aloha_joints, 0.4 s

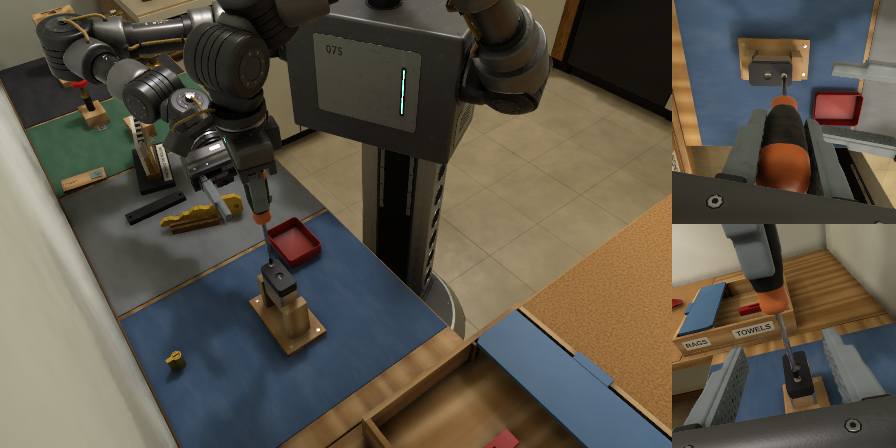R joints 98 49 -100 138 -11 -27 -81, 480 -45 1136, 48 84 -26, 87 -49 0, 60. L joints 146 -8 -131 83 -44 60 -34, 506 3 1196, 0 0 -100, -63 -77 0, 29. Torso joints 719. Base. Camera 920 370 1689, -60 -35 -72, -46 89 -4
[2.542, -0.136, -2.293, 1.456, -0.772, 1.047, -0.588, 0.26, 1.715, 0.847, -1.746, 2.402, -0.184, -0.471, -1.419, 0.54, 0.719, 0.000, 0.000, 0.000]

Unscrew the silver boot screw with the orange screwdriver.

[2.549, -0.140, -2.306, 1.462, -0.738, 1.047, -1.550, 0.00, 1.714, 0.846, -1.746, 2.402, -0.183, -0.472, -1.421, 0.54, 0.720, 0.000, 0.000, 0.000]
